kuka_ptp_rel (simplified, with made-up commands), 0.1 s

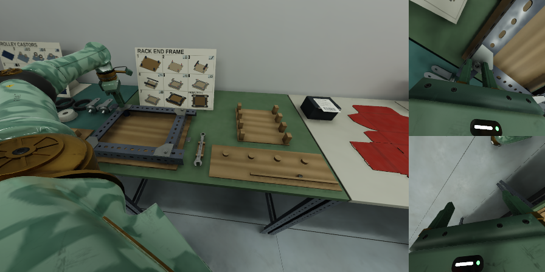R joints 41 122 -22 122 149 -99 47, 341 -457 208, 0 -1 -100, 0 100 -1, 110. L joints 87 92 -76 56 126 -107 149, 337 749 77, 0 0 -100, -49 -87 0, 23. Torso joints 216. Base. Head 42 46. Camera 181 54 445, 51 47 -72, 67 -74 0

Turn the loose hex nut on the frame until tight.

R: PTP_REL {A1 0.05, A2 0.02, A3 -0.04, A4 0.02, A5 0.01, A6 0.00, A7 -0.01}
L: PTP_REL {A1 -0.09, A2 0.20, A3 0.14, A4 0.31, A5 0.08, A6 -0.11, A7 -5.54}
L: GRIP(9.2)
